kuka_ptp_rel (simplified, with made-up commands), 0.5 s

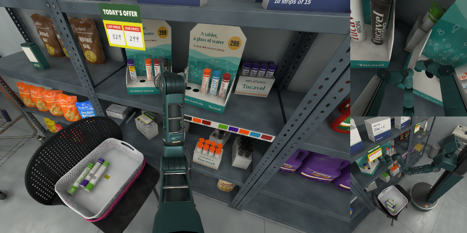R joints -11 50 101 15 -86 104, 720 98 484, 82 -24 -53, -29 -96 -1, 19, tips 0 2 145, 23 13 153, -21 12 154. Torso joints 310. Base. Head 9 43. Camera 112 14 851, 73 12 -68, 16 -99 0

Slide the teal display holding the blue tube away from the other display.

PTP_REL {A1 0.13, A2 -0.03, A3 0.16, A4 0.12, A5 -0.12, A6 -0.03}
GRIP(21.9)
SET_index({index_x -1.1, index_y -0.5, index_z -0.4})
SET_middle({middle_x -1.9, middle_y 1.0, middle_z -1.5})
